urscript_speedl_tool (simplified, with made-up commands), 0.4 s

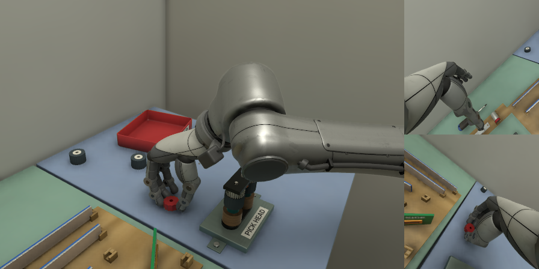R -32 351 410, 0 100 0, -85 0 52, 20, tips 16 33 134, 25 70 135, 7 70 135, -11 66 131. L -328 120 156, 0 100 0, 74 0 -68, 104, tips 9 10 133, 25 -112 135, 6 -113 135, -11 -113 131. Base. Camera 1220, 3 48 88, 100 -5 0

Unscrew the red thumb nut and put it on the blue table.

right: speedl(in_tool([0.000, 0.000, 0.002, 0.00, 0.00, 0.00]), a=5)
right: rq_move(198)
right: set_thumb([-0.001, -0.008, -0.001])
right: set_index([0.000, 0.008, 0.001])
right: set_middle([0.000, 0.008, 0.001])
right: set_ring([0.000, 0.003, 0.000])
left: speedl(in_tool([0.000, 0.000, 0.000, 0.00, 0.00, 0.00]), a=5)
left: rq_move(0)
left: set_thumb([0.000, 0.000, 0.000])
left: set_index([0.000, 0.000, 0.000])
left: set_middle([0.000, 0.000, 0.000])
left: set_ring([0.000, 0.000, 0.000])
set_base([0.000, 0.000, 0.000])
